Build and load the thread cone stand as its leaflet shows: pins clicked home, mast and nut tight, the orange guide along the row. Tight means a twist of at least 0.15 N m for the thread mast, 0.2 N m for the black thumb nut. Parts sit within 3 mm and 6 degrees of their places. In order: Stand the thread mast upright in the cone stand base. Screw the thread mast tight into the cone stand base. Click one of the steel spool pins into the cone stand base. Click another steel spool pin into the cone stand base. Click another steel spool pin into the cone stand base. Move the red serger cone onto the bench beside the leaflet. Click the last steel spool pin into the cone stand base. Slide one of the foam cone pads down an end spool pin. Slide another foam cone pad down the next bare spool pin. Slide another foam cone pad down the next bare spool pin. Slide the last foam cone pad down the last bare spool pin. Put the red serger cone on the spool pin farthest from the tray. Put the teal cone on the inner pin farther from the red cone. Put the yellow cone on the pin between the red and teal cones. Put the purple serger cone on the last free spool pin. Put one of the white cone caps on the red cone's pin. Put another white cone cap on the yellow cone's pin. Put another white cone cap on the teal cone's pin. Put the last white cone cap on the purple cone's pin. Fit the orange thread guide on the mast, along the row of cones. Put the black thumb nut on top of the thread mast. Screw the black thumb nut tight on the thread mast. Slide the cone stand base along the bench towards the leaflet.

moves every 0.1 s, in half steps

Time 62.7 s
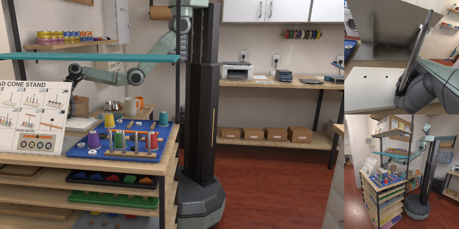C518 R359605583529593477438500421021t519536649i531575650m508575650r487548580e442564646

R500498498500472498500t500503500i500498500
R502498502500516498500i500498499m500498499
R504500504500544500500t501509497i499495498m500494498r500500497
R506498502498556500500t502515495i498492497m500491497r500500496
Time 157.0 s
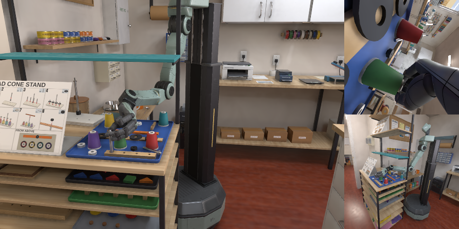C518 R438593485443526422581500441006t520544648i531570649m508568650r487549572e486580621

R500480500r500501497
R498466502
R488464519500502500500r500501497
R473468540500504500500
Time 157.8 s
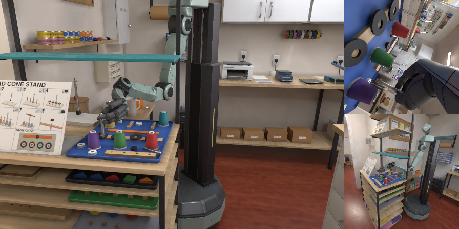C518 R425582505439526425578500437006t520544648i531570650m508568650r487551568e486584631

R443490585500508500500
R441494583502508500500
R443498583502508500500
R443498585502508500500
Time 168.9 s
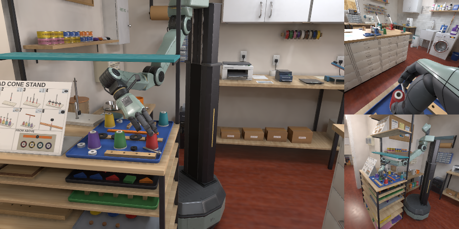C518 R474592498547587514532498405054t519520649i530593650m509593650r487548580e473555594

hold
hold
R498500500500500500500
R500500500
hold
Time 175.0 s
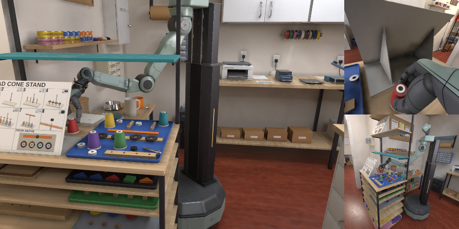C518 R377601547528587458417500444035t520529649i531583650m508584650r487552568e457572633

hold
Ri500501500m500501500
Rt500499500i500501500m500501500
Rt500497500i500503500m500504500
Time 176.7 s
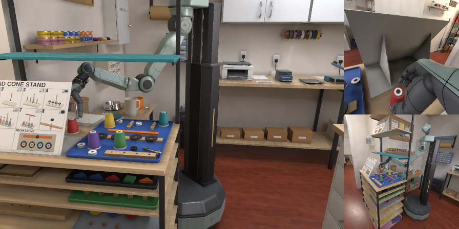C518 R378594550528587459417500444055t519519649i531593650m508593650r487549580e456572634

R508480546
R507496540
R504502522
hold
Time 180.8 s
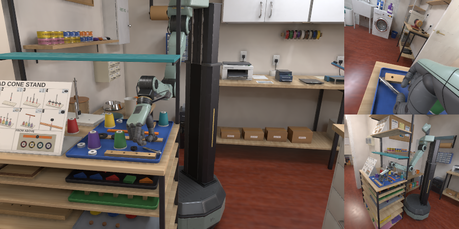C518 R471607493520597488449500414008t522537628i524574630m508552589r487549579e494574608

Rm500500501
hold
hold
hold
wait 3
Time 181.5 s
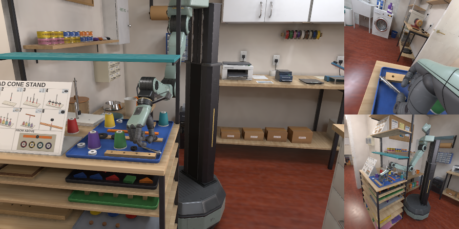C518 R471608493521597488448500414008t522537628i524575630m508552590r487549579e494574608

hold
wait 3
R496512498500498500500
R494524498500496500500
R496526498
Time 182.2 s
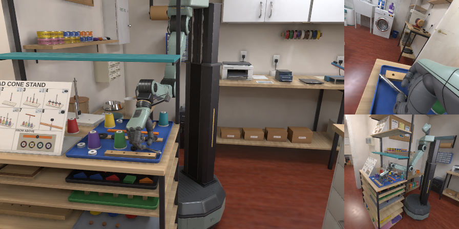C518 R471611492521597488450500414008t522537628i524575630m508552590r487549579e493574608

R498524500
R500516500
R502514502
Ri499501501
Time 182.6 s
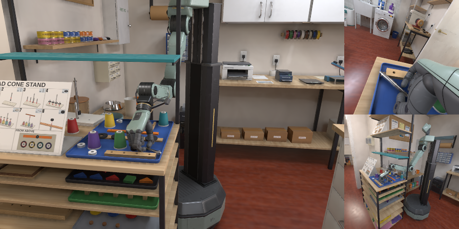C518 R470614493521597487450499414007t522537628i524574629m508552590r487549579e493575609

hold
hold
Rt500501500i500500501
Rt500505500i500496501
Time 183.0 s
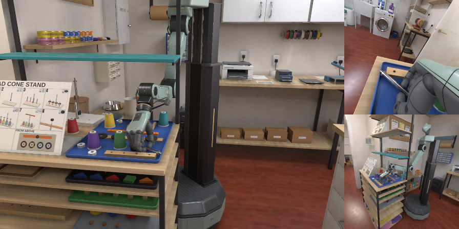C518 R470615493520597487450499414007t522537628i524574630m508552590r487549579e494575610

R500504498
Ri501495500
Rt500498500i500499499
Rt500502499i501496498m500500499r500500499
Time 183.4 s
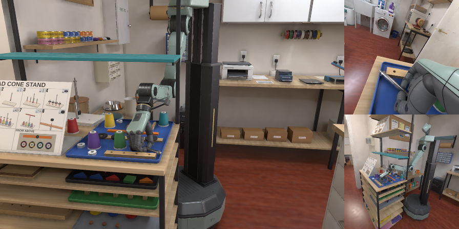C518 R470615492521597488450500414001t522541628i524570631m508552590r487549579e494575609

Rt501507497i502492496m500500496r500500496
Rt501510496i502490495
Rm500500496r500500496
Rt501511495i501490495m500500496r500500497
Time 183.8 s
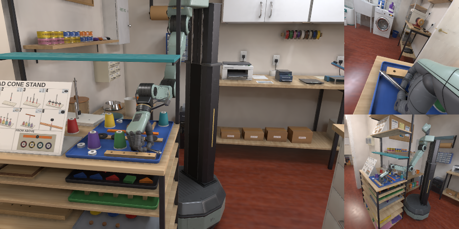C518 R470615492521597488450500414000t523542627i525568630m508552585r487549575e494575609

Rt501510496m500500496r500500497
Rm500500496r500501497
Rm500500496r500501497
R500498500
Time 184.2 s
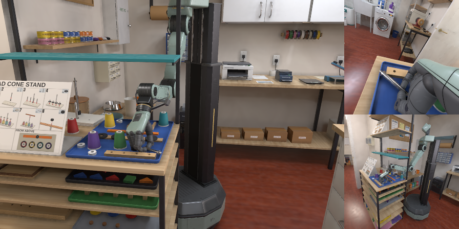C518 R470615492521597488450500414000t523543628i525568630m508553580r487550571e494575609

R500490500m500500497r500501497
R500478500
R500472500m500501498r500501498
R500470500
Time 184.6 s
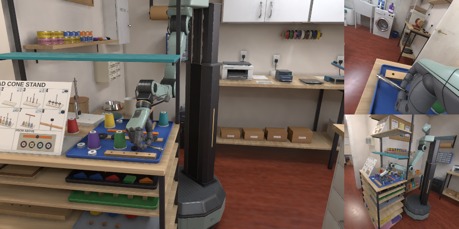C518 R470611492521597488450500414000t522543628i525568630m508553577r487551568e493574609

R500472500t502507497i502493497m500501499r500501499
R500478500t502504499i501495499m500501499
R500486500
hold
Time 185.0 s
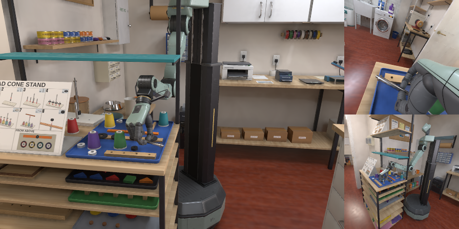C518 R470607492521597488450500413000t522542628i525568631m508554576r487552567e493574608

hold
hold
R494498521500500504500
R487494543499498508500
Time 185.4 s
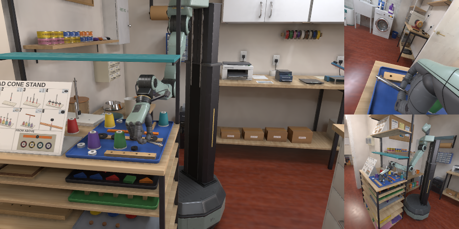C518 R469606495518598488450499413000t522542628i525568631m508554576r487552567e493575609

R481492568499496514500t502506498i501494497
R477490586499496518500t502507497i501493496
R474490596498498520500t502508496i501492495
R472490599500496520500t502509496i502491495
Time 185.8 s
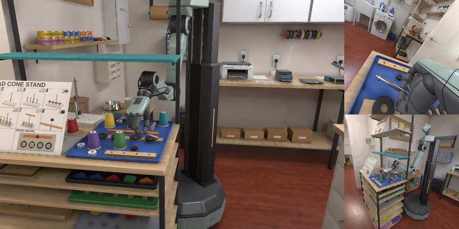C518 R464604515505599486453490412000t522542628i524568631m508554576r487552567e496583624

R470488599502496520500t502510495i502490494
R468488599502498522500t502511495
R468488597504500524500
R466486595506502526500i502490494
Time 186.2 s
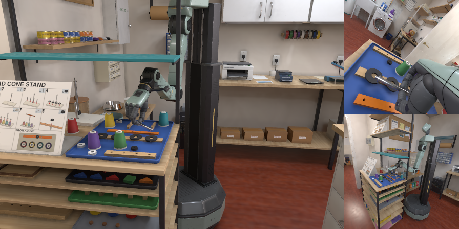C518 R456601536487598487456483412000t522543628i525567631m508554576r487552567e500589641

R461484593508504527500t503511495
R459482590510504529500
R457480588513506531500
R453480586515510533500
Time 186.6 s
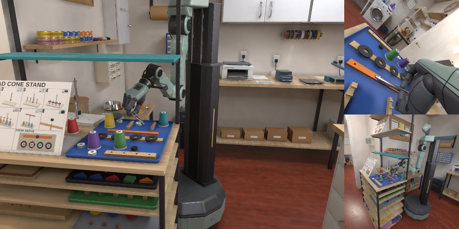C518 R446596557465594495457479412000t522543628i525567630m508554576r487552567e505592654

R446480581517510533500
R442480573517510533500
R435484565519512531500
R429486560521514530500
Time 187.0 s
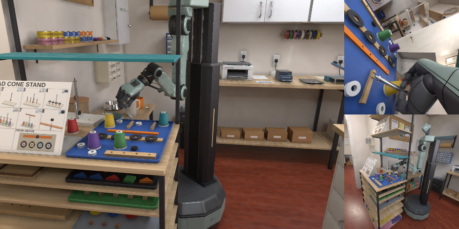C518 R431592573444583510455480413000t522543628i525567630m508554576r487552567e508592661

R424486550523514530500
R421488543524514528500
R420488533524514528500
R421488520526512526500
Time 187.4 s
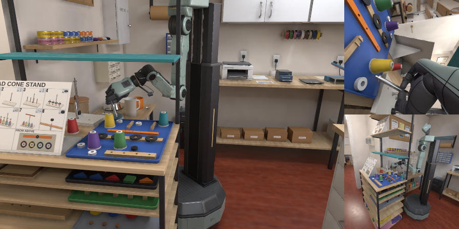C518 R413589583431566529450486415000t522543628i525567630m508554576r487552567e507592659

R422486506528508524500
R425486494530506522500
R426486484532506521500
R430488478532506520500
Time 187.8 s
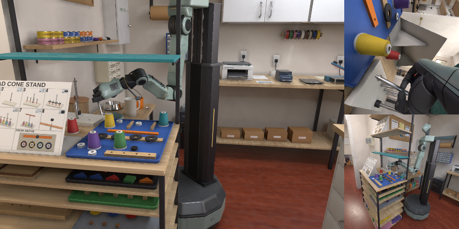C518 R397585582424546547447497415000t522543628i525567630m508554576r487552567e500591649

R436496477529504516500
R446506480525502514500
R465520487517500511500
R483530493508500505500
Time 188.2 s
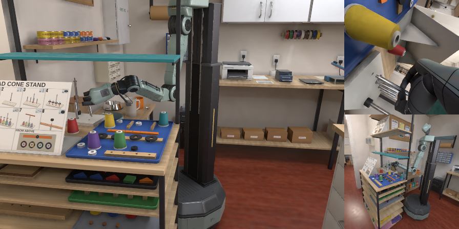C518 R387586580422531554445506417000t522543628i525567630m508554576r487552567e494588641

R494520496
Rt503509496i501492496
Rt503508497
Rt503504498i501496498
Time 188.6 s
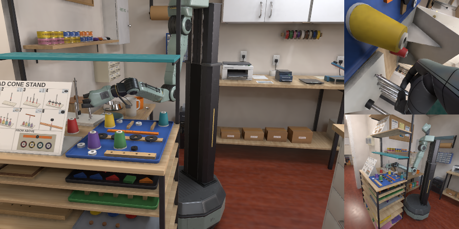C518 R386588579422530555445507417000t522543628i525567631m508554576r487552567e494588641

hold
R500500500500500504500t502505498
R500502498503500508500
R502504498503500510500
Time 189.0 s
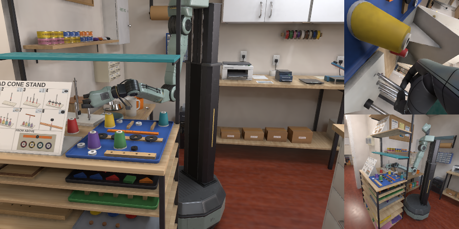C518 R386589579421526555444505417000t523542628i525568631m508554576r487552567e494589642

R502502498501500510500
R502500500500498506500
hold
hold
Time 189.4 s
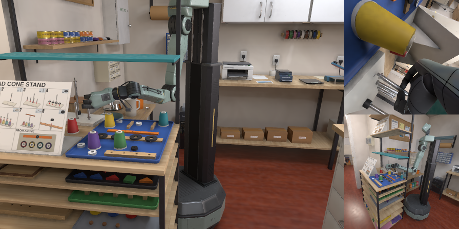C518 R386589579419523554445504417000t523542628i525568631m508554576r487552567e495589643

hold
R498500500506500502500
R498502500510502501500
R500502500510502499500
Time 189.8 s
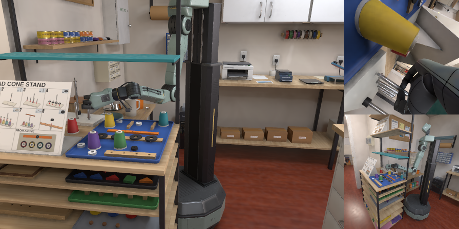C518 R386589579420520556444507417000t523542628i525568631m508554576r487552567e495589642

R500500500508500499500
hold
hold
R502502500
R502506500
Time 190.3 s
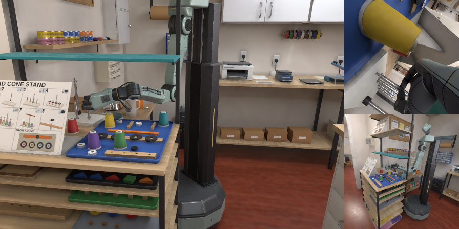C518 R386589579420519556444510417000t523542628i525568631m508554576r487552567e495589642

R502510500
R502510502
hold
R500504500502500500500
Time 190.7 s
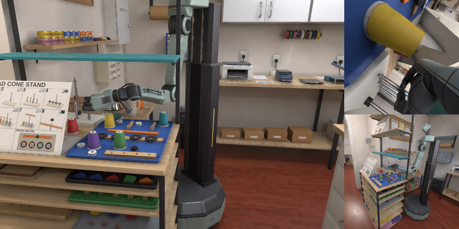C518 R387590579419519556444509417000t523542628i525568631m508554576r487552567e495589642

Rt501507497i501493496
Rt501508497i501492496
Rt502511495i502490494
R500508502t503516492i503485491m500500501
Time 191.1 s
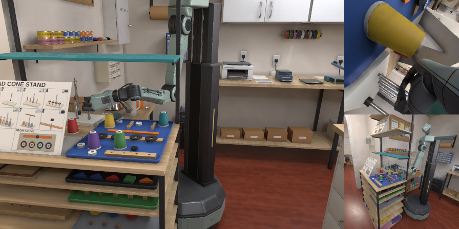C518 R387590579419518556444510417000t523543628i524568631m508554576r487552567e495589642

R500514502t503517491i503484490
R500518500i503483490
R500520502
R498522502m500500499
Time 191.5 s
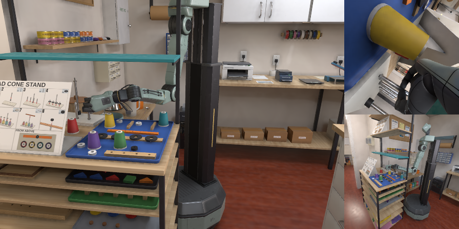C518 R387592579419518556444509417000t522544627i524568630m508554576r487552567e495589642

R498524502
hold
hold
R500506502
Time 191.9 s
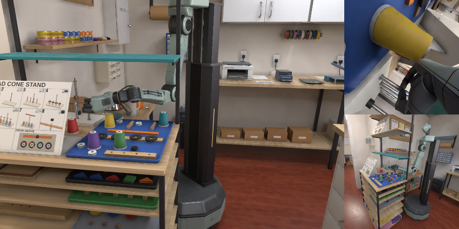C518 R387593579419518556444509417000t522544627i525568630m508554575r487552567e495589642

R500498502
R500498502
R500498502
hold
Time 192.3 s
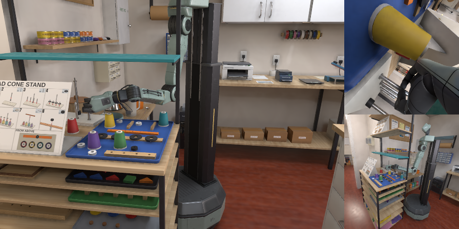C518 R386592579420518556444510417000t523544627i525567630m508554575r487552567e495589642

hold
Rt502513494i502487493
Rt501504498i501495498
Rt500499500i501500500
Ri500501500
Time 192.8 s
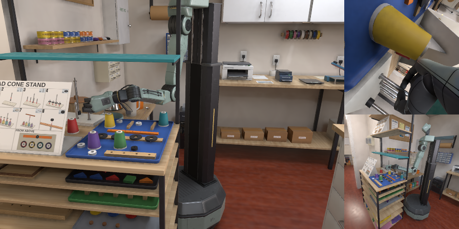C518 R387592579420518556444510418000t523542628i525568631m508554575r487552567e495589642

hold
R500500500t500500499i499500499
Rt500497499i500502499
Rt500492501i499508499m500499504r500498503
Rt499489501i498512499m500498508r500497507
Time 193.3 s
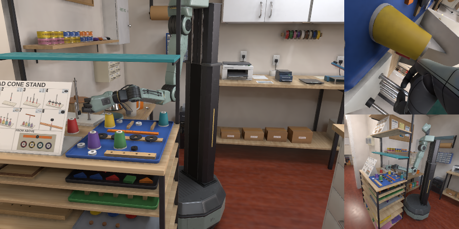C518 R387592579420518557444510418006t523538628i524572630m508554576r487551568e495589642

Rt499493501i499508500m500498509r500497508
Rt499499500m500500508r500499507
Rt500501500m500500506r500500505
hold
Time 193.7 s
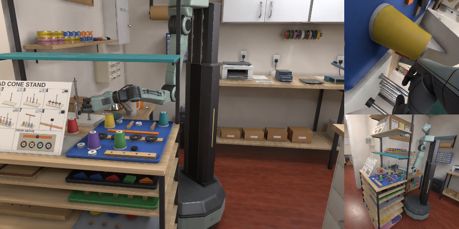C518 R387592579420518557444510418015t522533628i523580630m508552587r487549577e495589642

Rm500500502r500500502
hold
R502500498
R506498496
R515496491
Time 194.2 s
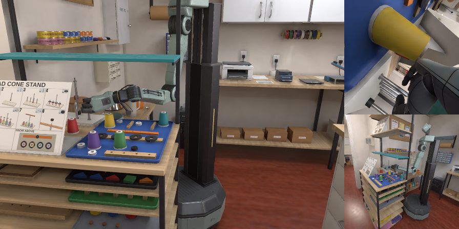C518 R387592579420518556444510418015t522532628i523580630m508552589r487549579e495589642

R525494484
R530494479
R526494480
R515496487
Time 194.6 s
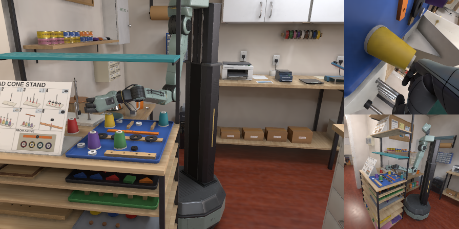C518 R392591575419518556444510417015t522532628i523580630m508552589r487549579e497589641

hold
hold
R506484498498502500500
R511468491496504500500t500501500i500499500
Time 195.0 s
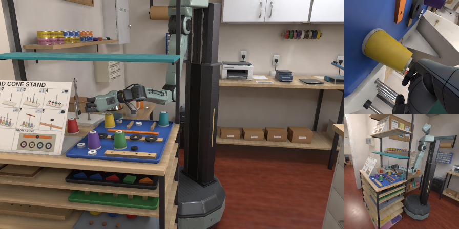C518 R394589574420518557444510418015t522532628i523580630m508552589r487549579e497588640

R507478487490510497500t500505500i501496500
R499496488484520495500
R495508488479524494500i500496500
R495512488475526494500i500496500
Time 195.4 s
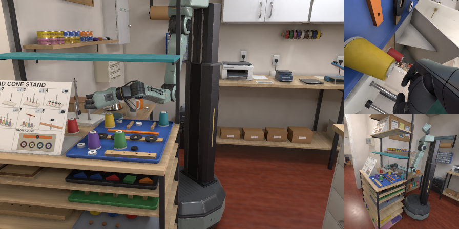C518 R395587572428528564434502425009t522537628i524576630m508552589r487549579e493586633

R497514490475526494500t500501500i500496500
R497512490477526494500t500501500i501496500
R495512488477526492500t500502500i501496500
R495512488475526492500t500503500i501496500
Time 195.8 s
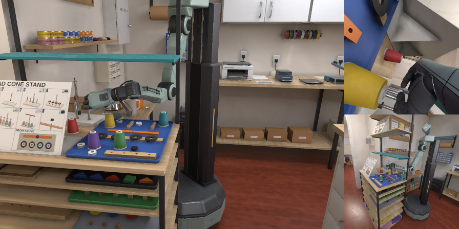C518 R395591570444543571420493440004t522539628i524571630m508552589r487549579e489582624

R495512490475526494500t500503500i500496500
R495512492477526494500t500504500i500496500
R495512492477526494500t500504500i500496500
R495514492475526494500t500504500i501496500
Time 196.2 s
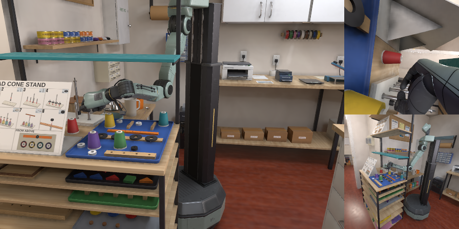C518 R394595568461558571409488460000t523543629i525567630m508552589r487549579e484577616

R493514493475526492500t500504500i501496500
R493512493475524492500t500504500i500497500
R495512492475524494500t500504500
R496512494477526494500t500504500
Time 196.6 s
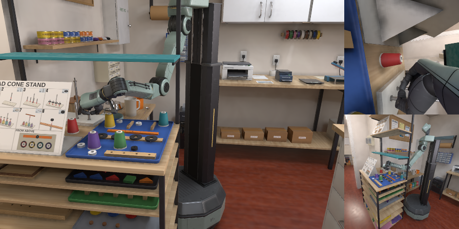C518 R394599566478573565403487481000t522547629i525563631m508552589r487549579e479572611

R496512494477526494500t500502499i500497499m500500499r500500499
R495514492475526494500m500500497r500500497
R496514494475526492500m500500496r500500496
R494512495475526492500m500500496
